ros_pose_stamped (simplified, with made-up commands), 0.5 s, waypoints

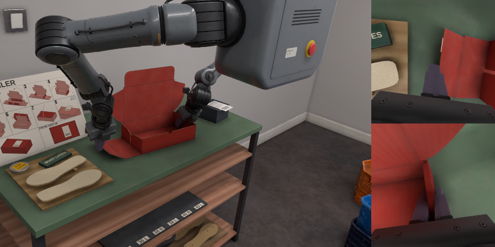R 471 -139 31, 55 -6 -83, -8 -100 1, 13. L 464 270 47, 34 -13 -93, -11 -99 9, 0. Base. Camera -555 872 707, 63 -65 -42, -68 -73 9
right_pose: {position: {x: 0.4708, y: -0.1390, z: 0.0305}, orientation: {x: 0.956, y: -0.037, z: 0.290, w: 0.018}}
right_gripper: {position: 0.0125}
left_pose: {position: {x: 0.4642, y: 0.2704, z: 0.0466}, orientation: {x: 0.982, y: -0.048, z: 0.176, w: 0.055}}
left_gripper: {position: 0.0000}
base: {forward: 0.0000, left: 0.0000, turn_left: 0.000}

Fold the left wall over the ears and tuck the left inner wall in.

right_pose: {position: {x: 0.4699, y: -0.1391, z: 0.0246}, orientation: {x: 0.953, y: -0.041, z: 0.298, w: 0.025}}
right_gripper: {position: 0.0000}
left_pose: {position: {x: 0.4595, y: 0.2408, z: 0.0896}, orientation: {x: 0.965, y: 0.010, z: 0.117, w: 0.234}}
left_gripper: {position: 0.0400}
base: {forward: -0.0001, left: 0.0000, turn_left: 0.000}
